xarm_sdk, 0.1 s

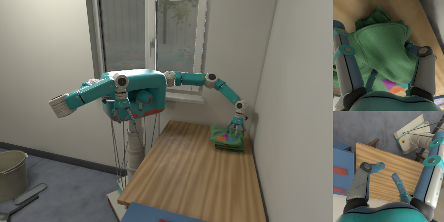R 350 -229 1119, 0 0 -100, -23 97 0, 26, tips 0 -20 123, 96 0 108, 0 20 123, -96 0 108. L 479 578 876, 3 -12 -99, 77 64 -6, 82, tips 0 49 123, 96 0 109, 0 -46 123, -92 0 112. Base. Camera 1249 -574 1560, -76 53 -38, 56 83 3
right.set_servo_cartesian([350.1, -229.2, 1118.8, 179.8, -0.1, -166.6])
right.set_gripper_position(174)
right.move_thumb(0.0, -19.5, 123.2)
right.move_index(96.2, 0.0, 108.4)
right.move_middle(0.0, 19.7, 123.2)
right.move_ring(-96.1, 0.0, 108.4)
left.set_servo_cartesian([479.2, 577.9, 875.9, -176.8, 6.2, 130.2])
left.set_gripper_position(549)
left.move_thumb(0.0, 48.6, 123.2)
left.move_index(96.1, 0.0, 108.7)
left.move_middle(0.0, -46.3, 123.0)
left.move_ring(-92.4, 0.0, 111.9)
base.move(0.0, 0.0, 0.0)

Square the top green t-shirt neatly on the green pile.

right.set_servo_cartesian([350.3, -229.3, 1119.0, 179.8, -0.1, -166.6])
right.set_gripper_position(175)
right.move_thumb(0.0, -20.1, 123.4)
right.move_index(96.7, 0.0, 108.8)
right.move_middle(0.0, 19.4, 123.2)
right.move_ring(-95.8, 0.0, 108.6)
left.set_servo_cartesian([475.4, 574.5, 874.5, -177.2, 6.1, 130.1])
left.set_gripper_position(456)
left.move_thumb(0.0, 42.6, 123.2)
left.move_index(95.3, 0.0, 109.2)
left.move_middle(0.0, -32.3, 122.0)
left.move_ring(-95.4, 0.0, 108.9)
